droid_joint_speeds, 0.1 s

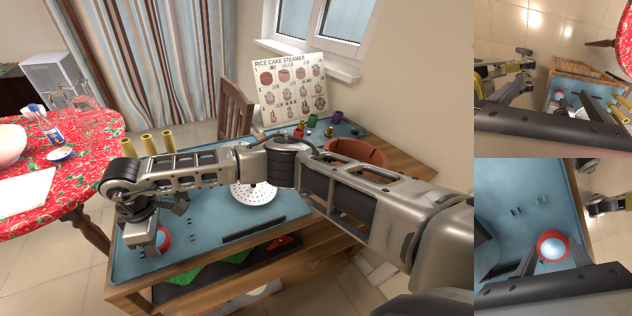R joints 70 2 -86 83 -110 90 0, 396 69 32, -1 1 -100, -99 17 1, 58. L joints 143 60 -123 123 -61 89 -36, 332 241 273, 0 0 -100, 100 -4 0, 110. Torso joints 376. Base. Head -22 40. Camera 119 -31 478, 71 -28 -65, -37 -93 0

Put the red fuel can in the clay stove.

[0.28, 0.13, 0.24, 0.28, 0.28, 0.31, 0.08, 0.56, 0.00, -0.01, 0.00, 0.00, 0.00, 0.00, 0.00, 0.00, 0.000, 0.000, 0.000, 0.00, 0.00, 0.00]
